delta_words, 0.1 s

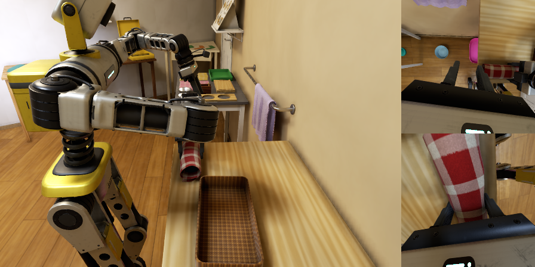R -37 519 813, 0 100 0, -100 0 -4, 64. L -7 354 1037, 37 93 -6, -16 0 -99, 40. Base. Camera 553, 0 47 88, 100 1 0

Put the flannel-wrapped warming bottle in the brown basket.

R up 43 tipaway 0 close 8 L right 0 B500500500
